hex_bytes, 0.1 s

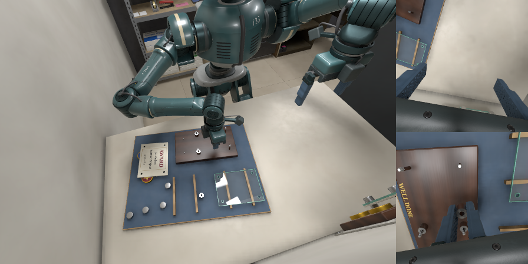R 17 600 375, 0 100 -1, 27 -1 -96, 16. L 303 360 366, 0 100 0, 96 0 27, 110. Base. Camera 685, -7 81 59, 100 8 0

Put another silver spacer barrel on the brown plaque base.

8D572F7EE800800800FFF800800800800800800000800800800
